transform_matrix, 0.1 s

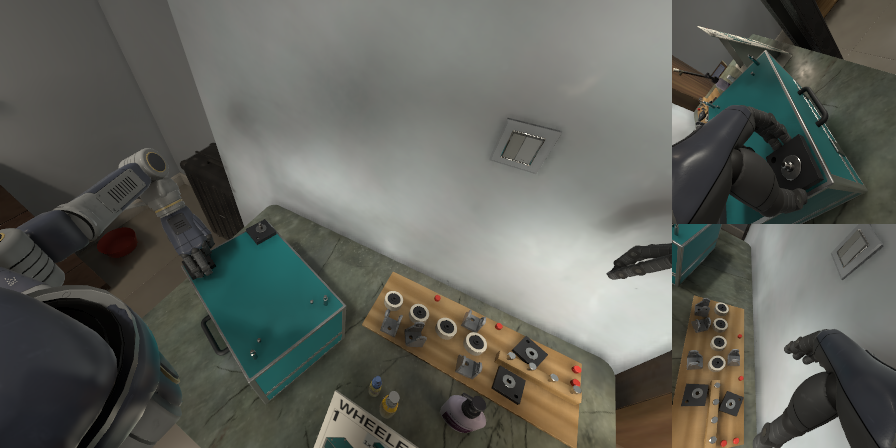R 473 -337 386, 0 0 -100, 64 77 0, 96, tips 15 -12 123, 21 106 124, 4 106 125, -13 107 122, -28 104 102. L 370 482 201, 4 -2 -100, 49 87 0, 53, tips 15 -9 124, 24 -78 125, 6 -77 125, -10 -43 56, -22 -42 51. Base. Camera 107 29 781, 63 24 -74, 36 -93 0
right matrix: -0.765 0.644 0.002 0.473 0.644 0.765 -0.001 -0.337 -0.002 0.001 -1.000 0.386; gripper: 0.096; thumb: 0.015 -0.012 0.123; index: 0.021 0.106 0.124; middle: 0.004 0.106 0.125; ring: -0.013 0.107 0.122; little: -0.028 0.104 0.102
left matrix: -0.873 0.486 0.038 0.370 0.485 0.874 -0.023 0.482 -0.044 -0.001 -0.999 0.201; gripper: 0.053; thumb: 0.015 -0.009 0.124; index: 0.024 -0.078 0.125; middle: 0.006 -0.077 0.125; ring: -0.010 -0.043 0.056; little: -0.022 -0.042 0.051
base: 0.000 0.000 0.000

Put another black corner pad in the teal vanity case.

left matrix: -0.873 0.486 0.038 0.370 0.485 0.874 -0.022 0.482 -0.044 -0.001 -0.999 0.196; gripper: 0.038; thumb: 0.016 -0.034 0.121; index: 0.023 -0.066 0.123; middle: 0.006 -0.064 0.121; ring: -0.011 -0.042 0.056; little: -0.021 -0.042 0.050
base: 0.000 0.000 0.001
